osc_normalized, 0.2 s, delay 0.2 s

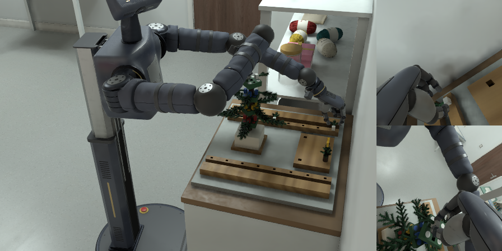R 454 39 340, 8 10 -99, -56 83 4, 2, tips 15 33 124, 16 56 126, 6 45 63, -10 42 56, -22 42 51. L 801 153 78, 12 -2 -99, -98 15 -12, 16, tips 15 -25 124, 15 -68 126, 6 -44 74, -10 -40 66, -21 -39 60. Base. Camera 559 -1404 1100, -19 81 -56, 98 19 -5

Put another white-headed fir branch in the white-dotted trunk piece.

[-0.002, 0.002, -0.029, 0.000, 0.000, 0.000, 0.99, 0.000, 0.000, 0.000, 0.000, 0.000, 0.000, 0.000, 0.000, 0.000, 0.000, 0.000, 0.000, 0.000, 0.000, 0.000, 0.000, 0.000, 0.000, 0.000, 0.000, 0.000, 0.68, 0.000, 0.000, 0.000, 0.000, 0.000, 0.000, 0.000, 0.000, 0.000, 0.000, 0.000, 0.000, 0.000, 0.000, 0.000, 0.000, 0.000, 0.000]
